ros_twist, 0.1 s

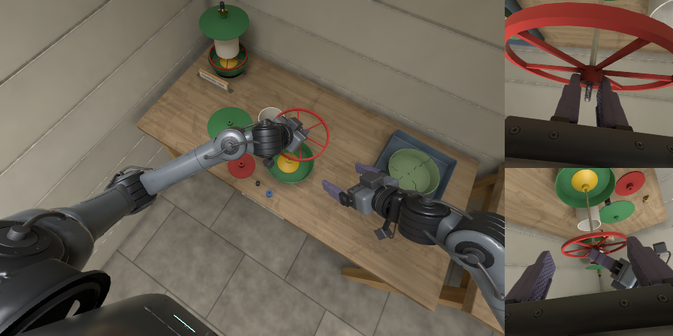R 497 -66 342, 36 61 -71, -87 50 0, 94. L 593 101 293, 74 -19 -65, 25 97 0, 24. Base. Camera 207 30 904, 31 19 -93, 54 -84 0

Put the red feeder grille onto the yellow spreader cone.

right_twist: {linear: {x: 0.000, y: 0.000, z: 0.000}, angular: {x: 0.00, y: 0.00, z: 0.00}}
right_gripper: {position: 0.094}
left_twist: {linear: {x: 0.001, y: 0.001, z: -0.077}, angular: {x: 0.00, y: 0.00, z: 0.00}}
left_gripper: {position: 0.000}
cmd_vel: {linear: {x: 0.000, y: 0.000}, angular: {z: 0.00}}
